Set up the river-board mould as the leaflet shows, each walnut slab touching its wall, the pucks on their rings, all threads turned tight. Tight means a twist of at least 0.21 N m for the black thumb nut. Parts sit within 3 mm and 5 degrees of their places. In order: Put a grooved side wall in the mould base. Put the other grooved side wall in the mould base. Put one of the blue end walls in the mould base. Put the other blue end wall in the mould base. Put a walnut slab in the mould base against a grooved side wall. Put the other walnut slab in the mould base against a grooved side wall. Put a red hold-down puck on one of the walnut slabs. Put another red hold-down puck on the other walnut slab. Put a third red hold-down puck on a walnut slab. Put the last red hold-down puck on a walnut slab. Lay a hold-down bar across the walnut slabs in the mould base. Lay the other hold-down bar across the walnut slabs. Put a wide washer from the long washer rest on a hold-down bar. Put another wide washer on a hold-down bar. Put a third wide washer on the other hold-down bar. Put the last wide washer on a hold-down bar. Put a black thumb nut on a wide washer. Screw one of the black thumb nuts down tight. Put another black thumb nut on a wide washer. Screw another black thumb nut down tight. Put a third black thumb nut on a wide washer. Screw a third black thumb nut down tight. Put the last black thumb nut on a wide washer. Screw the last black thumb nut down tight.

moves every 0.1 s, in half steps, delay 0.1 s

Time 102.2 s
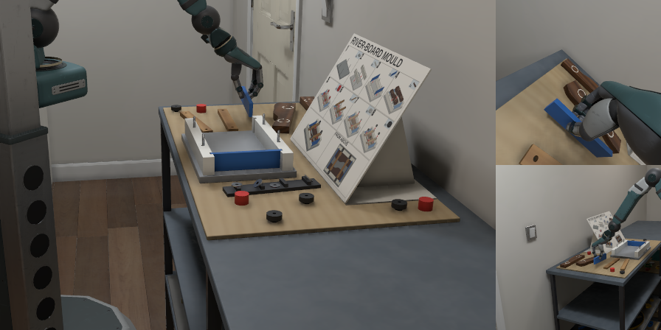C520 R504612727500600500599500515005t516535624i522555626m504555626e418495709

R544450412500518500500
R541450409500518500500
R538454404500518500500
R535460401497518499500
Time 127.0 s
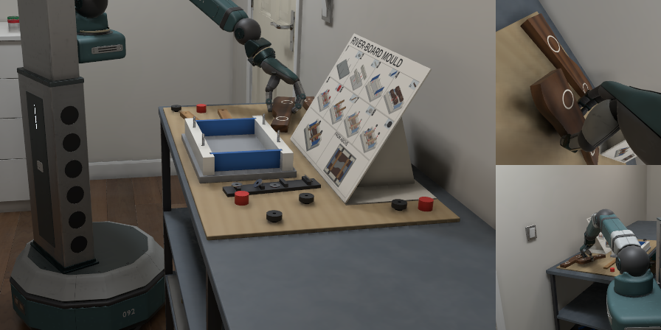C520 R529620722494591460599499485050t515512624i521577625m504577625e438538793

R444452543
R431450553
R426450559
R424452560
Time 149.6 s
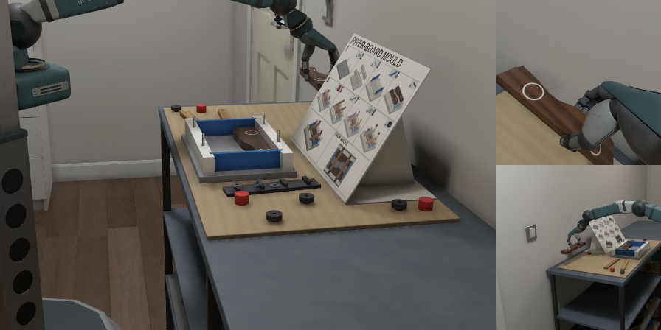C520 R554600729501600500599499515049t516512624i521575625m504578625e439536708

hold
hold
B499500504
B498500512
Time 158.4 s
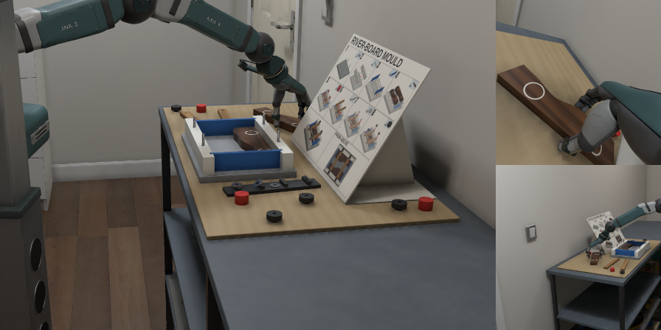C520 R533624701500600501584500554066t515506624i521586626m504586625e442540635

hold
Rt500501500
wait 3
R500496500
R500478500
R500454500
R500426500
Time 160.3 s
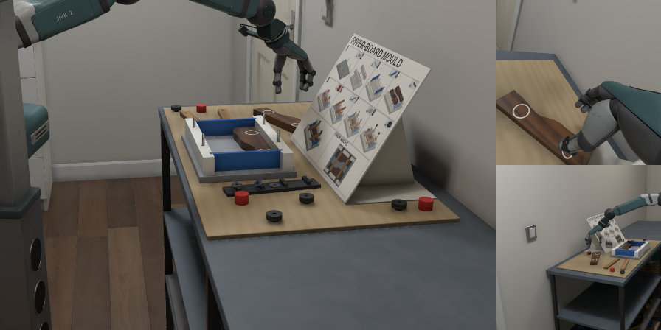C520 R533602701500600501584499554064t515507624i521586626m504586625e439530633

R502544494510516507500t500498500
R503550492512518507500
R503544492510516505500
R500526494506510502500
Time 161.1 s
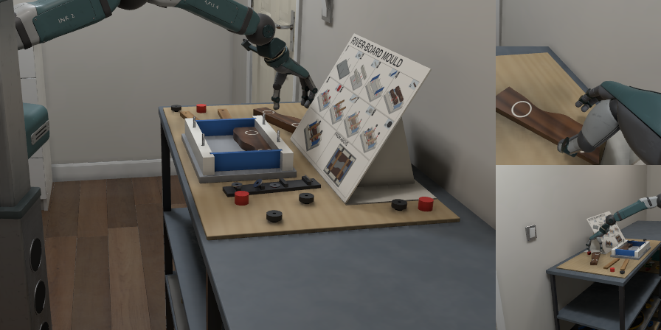C520 R533612700496599509590500543069t515505624i521588626m504589625e440533633

R498540506
R498546506500500500500
R500538504
R498530500
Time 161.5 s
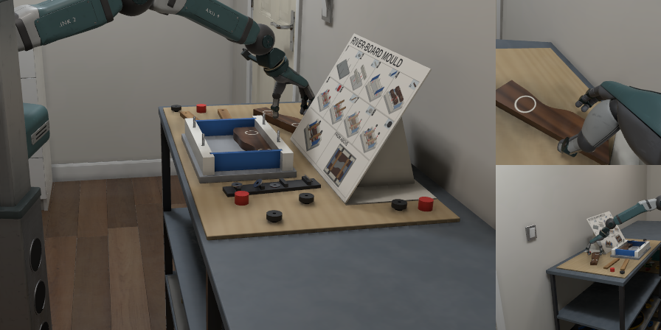C520 R533619701496599509590500543069t515505624i521588626m504589625e441536634

R500526500
R500516500
R500506500
hold
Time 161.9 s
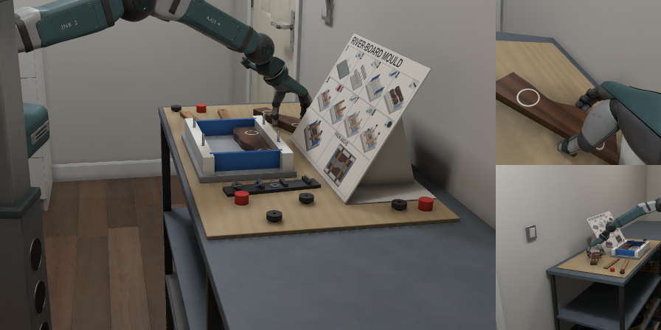C520 R533624701496599509590500543069t515505624i521588626m504589625e442539635

Rt500505500i500496500m500495500
hold
Rm500495500
Rt500504500i500496500m500495500
Rt500504500i500496500m500495500
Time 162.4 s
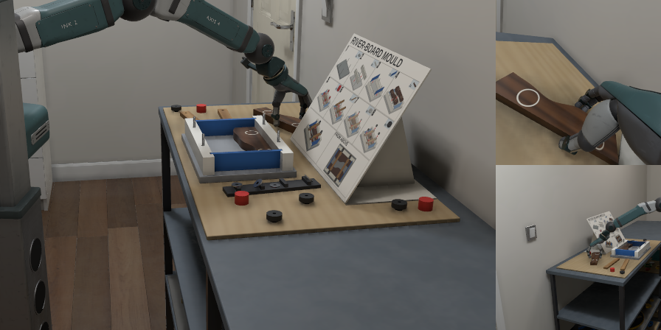C520 R533624701496599509590500543060t515509624i521585626m504584625e442539635

Rt500504500i500496500m500495500
Rt500499500i500496500m500501500
Ri500495500
Ri500495500
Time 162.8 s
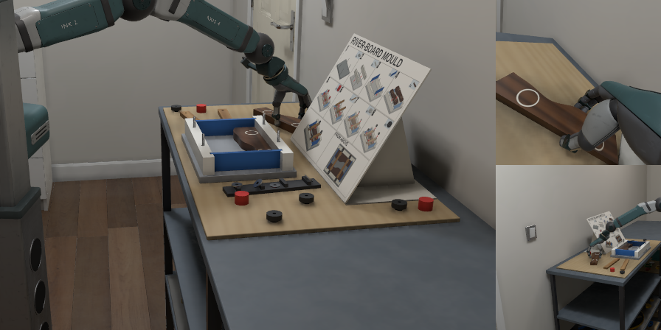C520 R533624701496599509590500543054t515511625i521580626m504581625e442539635

Ri500494500
Rt500501500i500499500m500499500
Rt500507499i500497499m500498499
Rt501512499i500494498m501496499
Rt501514499i500492499m501496500
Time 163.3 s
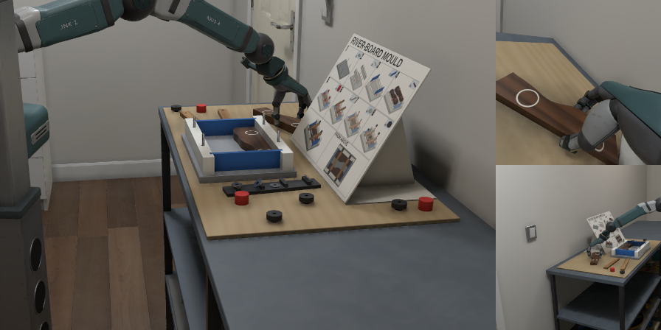C520 R533624701496599509590500543052t515512624i521576625m504582625e442539635

Ri500491499m500496500
Rt501513499i499489499m500495500
hold
Rm500495499
hold
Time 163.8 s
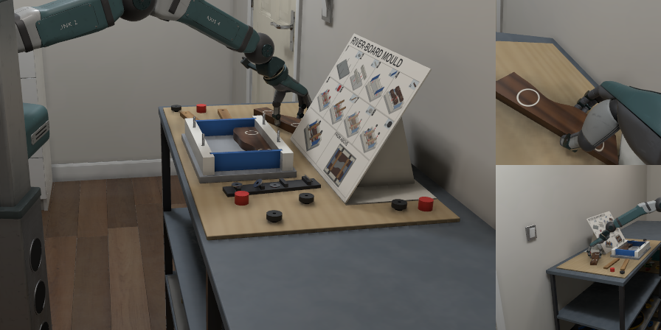C520 R533624701496599509590500543050t515512624i521575626m504580625e442539635

R500496500
R500480500
R500460500
R498436500
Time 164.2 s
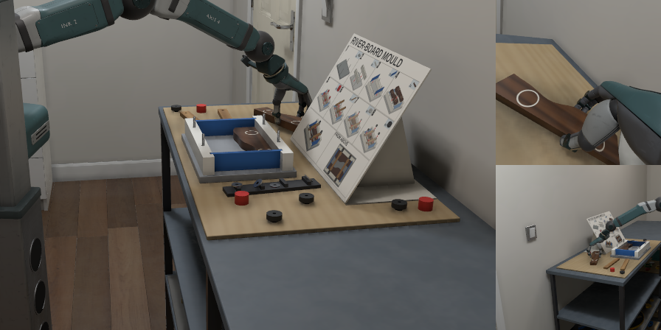C520 R533623701496599509590500543050t515512624i521575626m504580625e442538635

R498420500
R500400500
R500388500
R500382500
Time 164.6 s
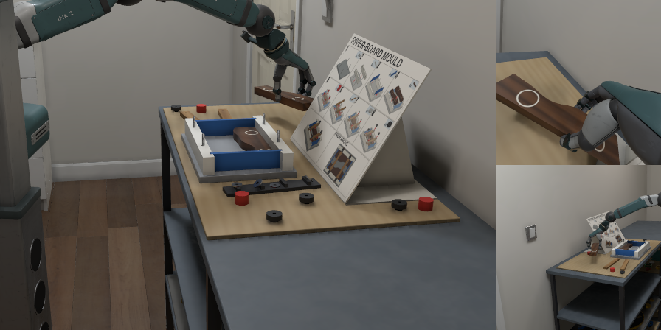C520 R533604701496599510590500543050t515512624i521575626m504580625e439530633

R494386496
R469412476
R443444452500502500500
R437480426500506502500
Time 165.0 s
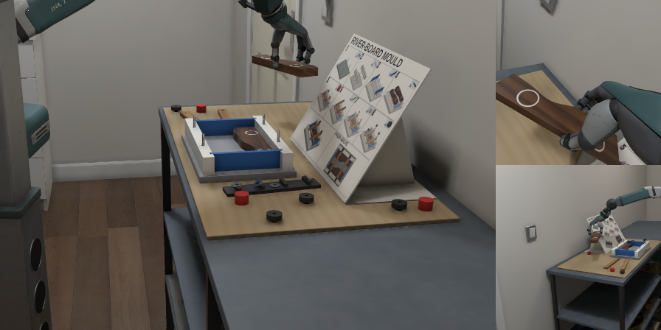C520 R529584697496599510590500543050t515512624i521575626m504580625e435520630

R446506406500510502500
R459526395500512502500
R463530393500512500500t500514498
R463530393500514502500
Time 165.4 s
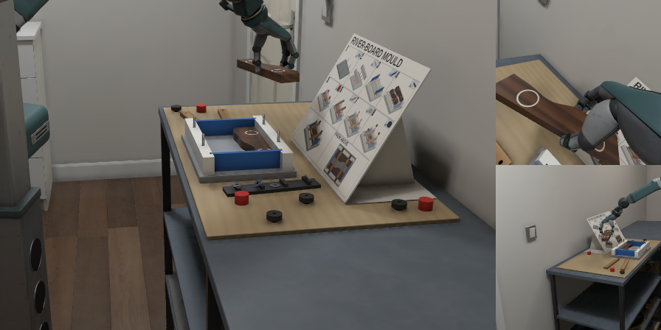C520 R518586678497599511593499536050t515512624i521575626m504580625e424502619

R461532393500514502500
R457532395500514502500
R453532395500516502500
R448530399500516502500
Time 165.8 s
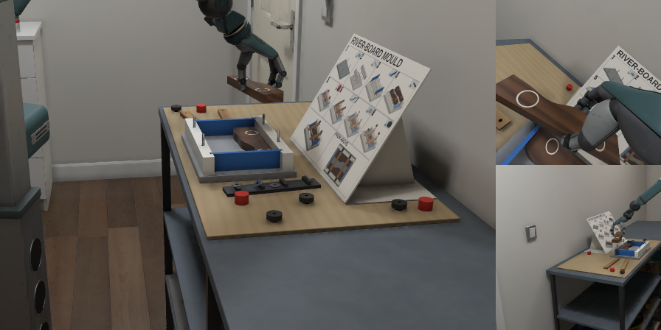C520 R510592657497599512596499527050t515512624i521575626m504580625e417493610

R446532400500516500500
R444532404500514500500
R443532412500514502500
R458532437500510502500
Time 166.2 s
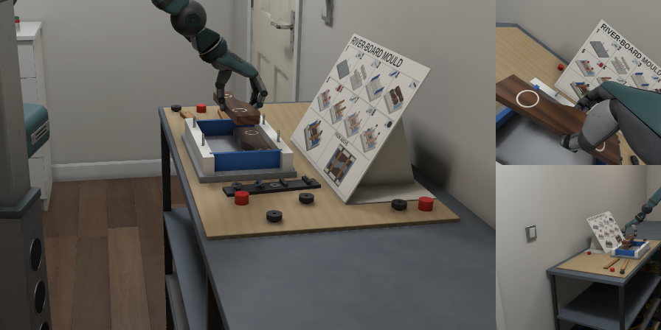C520 R498599637499599513599499516050t515512624i521575626m504580625e410488602

R476532462500506502500
R491522483
hold
R500500498500500500500
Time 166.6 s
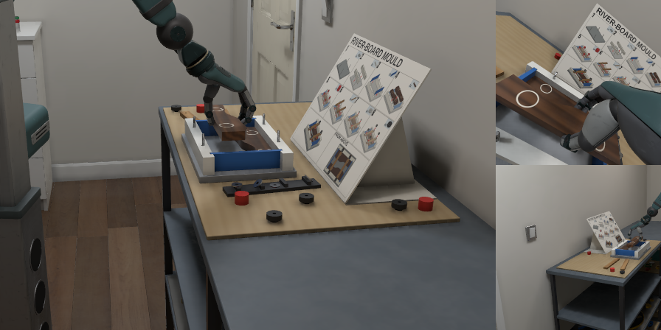C520 R493604630499599513599500512050t515512624i521575626m504580625e409487600

hold
hold
R500500502
R500504502500498498500
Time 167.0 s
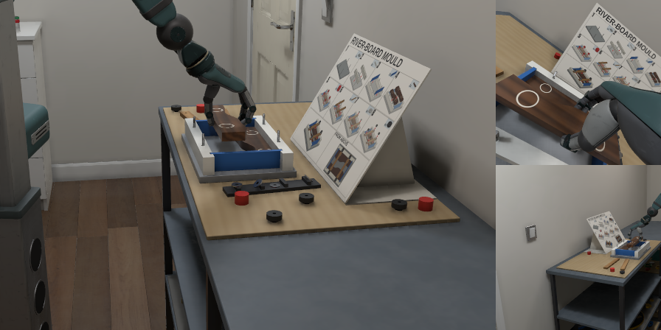C520 R493604630499599513599500512050t515512624i521575626m504580625e409487600

R500510502
R500516500
R500520500
R500522500
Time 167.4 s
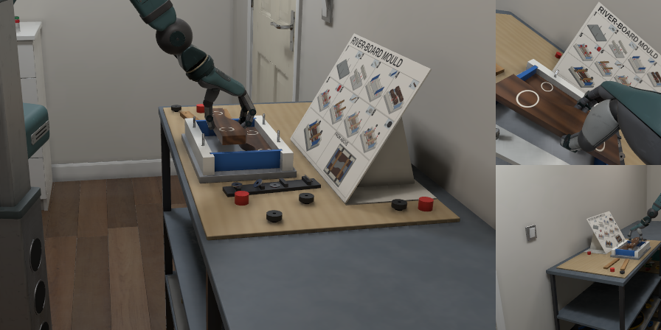C520 R493607630499599512599499512050t515512624i521575626m504580625e411488601

R500524500
R500520500
R498512500
R498504500
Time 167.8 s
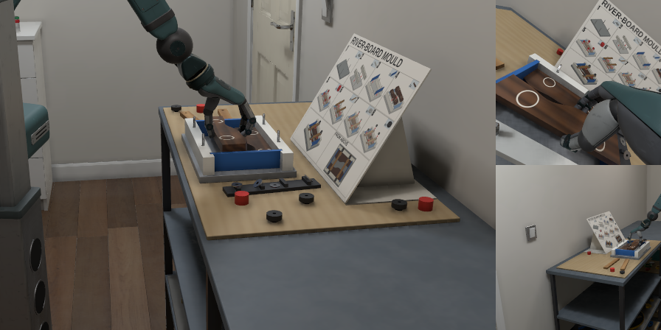C520 R493611630499599512599499512050t515512624i521575626m504580625e414490602

hold
hold
R500512500
R500524500
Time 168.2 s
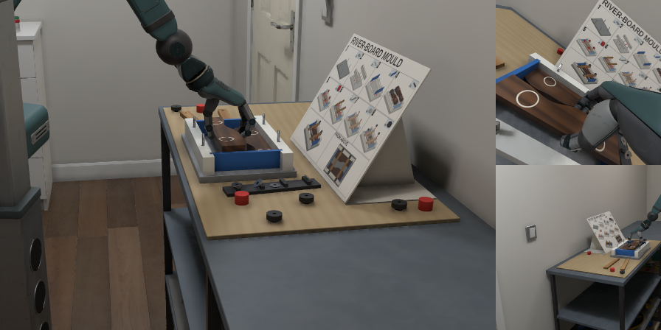C520 R493612630500599512599499512050t515512624i521575626m504580625e415490602

R500530500
R500528500
R500522500
R500518500
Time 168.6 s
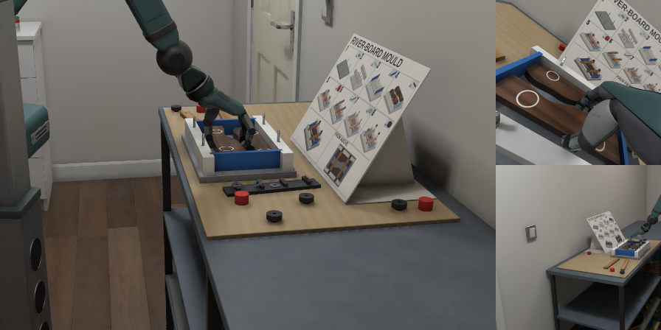C520 R493618630499599512599499512050t515512624i521575626m504580625e419493603

hold
hold
R498500500
hold
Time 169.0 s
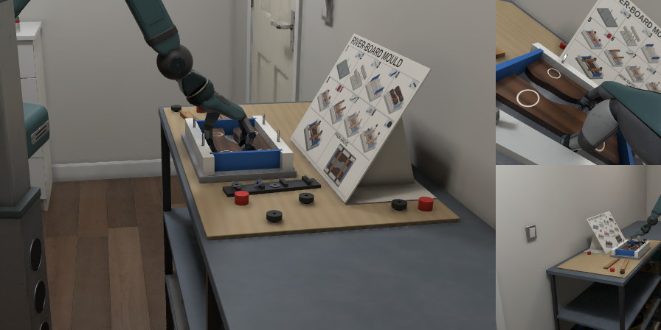C520 R493620630499599512599499512050t515512624i521575626m504580625e420494603

R498502500t501511499i500493498m500497499
Rt500504500i500498500m500499500
Rt500499500i500501500m500501500
Rt500496500i500503500m500503500
Rt500496500i500503500m500503500
hold
Rt500496500
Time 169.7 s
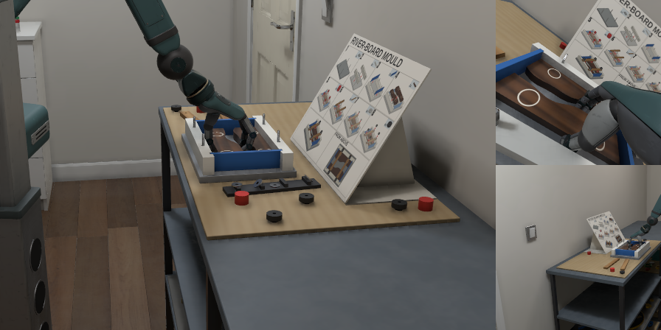C520 R493620630499599512599499512055t515512624i521579626m504583625e420494603

Rt500495500m500499500
hold
Rt501495499
R498498498500500502500t501494499
R500496500497502512500
R502490500497506522500t501493500
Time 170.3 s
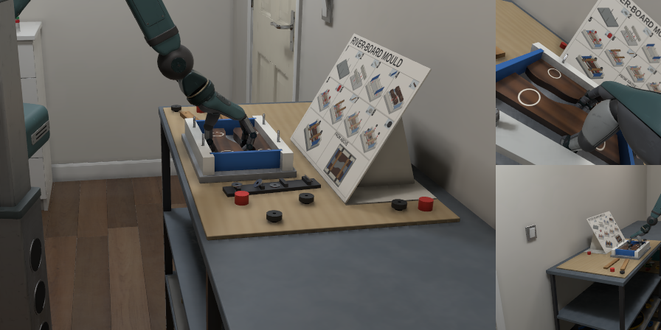C520 R494620631499599512599500512055t515511624i521579626m504583625e421494604

R504488502498510528500t500493500
R504488502498510526500t500502500m500497500
R502492500499508518500t500507500i500497499m500499500
R498496498499504510500t500512500i500494499m500497500
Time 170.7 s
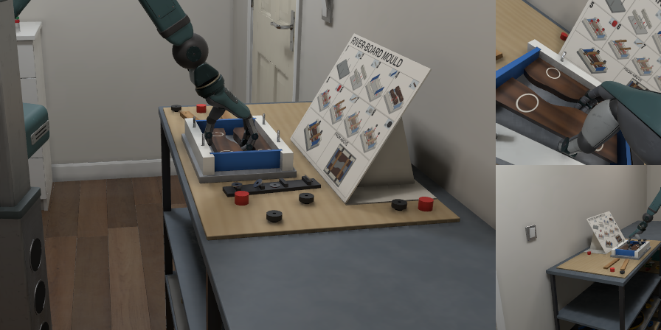C520 R494618631482598511598517507060t515506624i521579626m504583625e421494604

R494498498500504506500t500513500i500492499m500497500
R494500498500502504500t500507500i500496500
R496500498500502504500t500506499i500496499
R494500498t500501500i500499500
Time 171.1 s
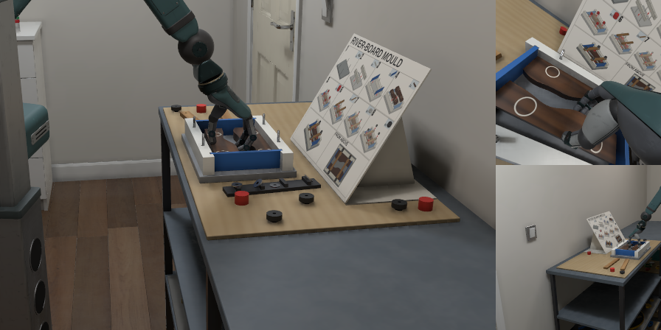C520 R493618631477597512597523504042t516519624i521573625m504580625e421494604

R494500498500502502500t500502500i500498500
R494500498t500502500i500498500m500499499
R492500499t500509499i500491499m500492499
R492500499t500509498i500491498
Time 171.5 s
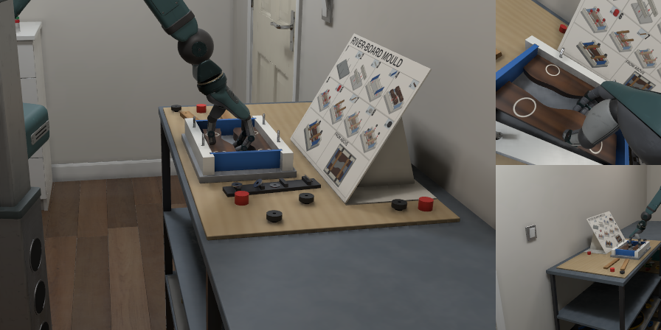C520 R492618630476596512597524503039t516522624i521572625m504579625e421494603

R492500499t500508499i500491499m500493500
R492502497t499493501i500506501m500498501
Rt499490502i500508502
Rt500489502i500509501
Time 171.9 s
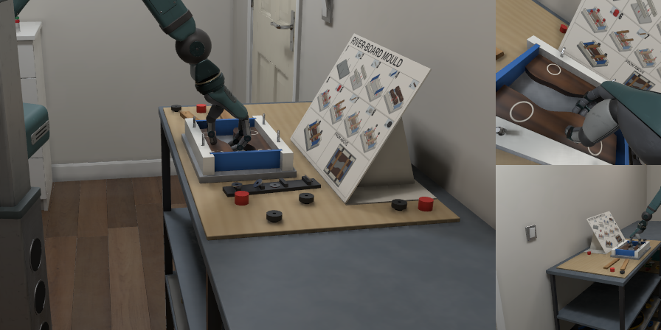C520 R490617630476596512597524503028t515528623i521568625m504574625e420493603

Rt500495501i500503500
Rt501500500i500499500
R500500500t500503499m500497499
R502492500m501496499
R506480500t500502500i500499500
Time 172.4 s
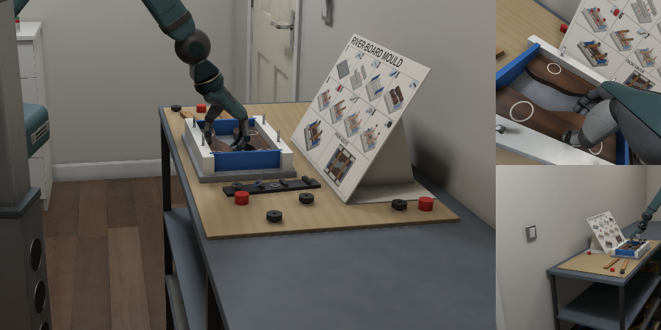C520 R490618630476596512597524503040t515519625i521574626m504575626e420493603

R506466500
R502456500m500497499
R500448500m499500500
R500446500m499502501
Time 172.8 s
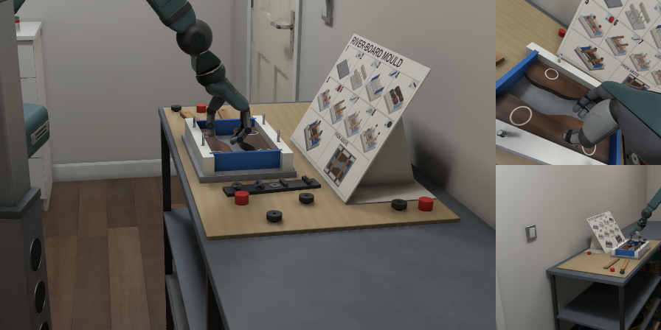C520 R491612630476596512597524503036t515521625i521573626m505571625e417491602

R500448500
R500454500
R500472502
R500490502
